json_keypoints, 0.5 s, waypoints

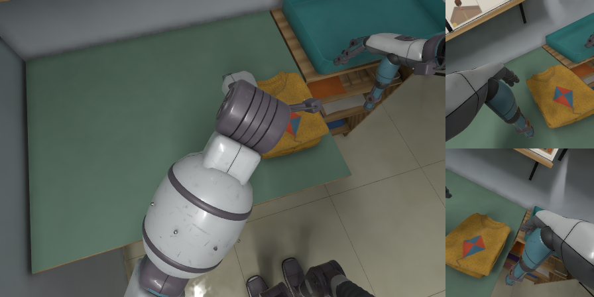R 519 -219 187, 0 17 -98, 100 -3 0, 119, tips 21 -13 152, 30 130 154, 5 130 155. L 524 72 185, -1 -18 -98, -100 4 0, 119, tips 21 14 152, 30 -130 153, 6 -130 155. Base. Camera 259 241 721, 35 -15 -93, -34 -94 2
{"right": {"points": [518.9, -239.6, 305.2, 450.0, -216.4, 187.1, 588.9, -220.9, 186.9], "thumb": [21.1, -13.2, 151.9], "index": [30.2, 129.6, 153.6], "middle": [5.4, 130.1, 154.7]}, "left": {"points": [524.6, 92.9, 303.5, 454.3, 74.5, 185.4, 593.2, 68.9, 185.4], "thumb": [21.0, 14.0, 151.7], "index": [30.2, -129.7, 153.5], "middle": [5.9, -129.9, 154.9]}, "base": [0.0, 0.0, 0.000]}

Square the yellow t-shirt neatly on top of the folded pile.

{"done": true}
